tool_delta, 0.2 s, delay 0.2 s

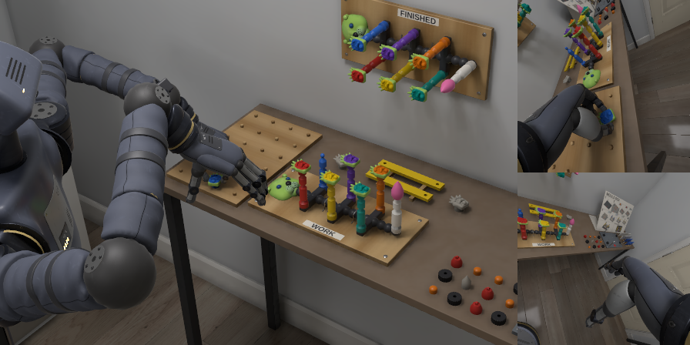R -117 881 1168, 0 100 0, 100 0 5, 96, tips 15 -12 123, 21 106 124, 4 106 125, -13 107 122, -28 104 102. L -181 1166 1612, 0 100 0, -97 0 26, 15, tips 15 -26 125, 15 -67 126, 7 -44 74, -10 -41 66, -21 -39 60. Base. Camera 1205, -4 58 81, 100 7 0

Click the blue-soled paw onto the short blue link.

R500500500 L499497458500500487485t501482495i502517495m500500496r500500496l501499496 B500500500
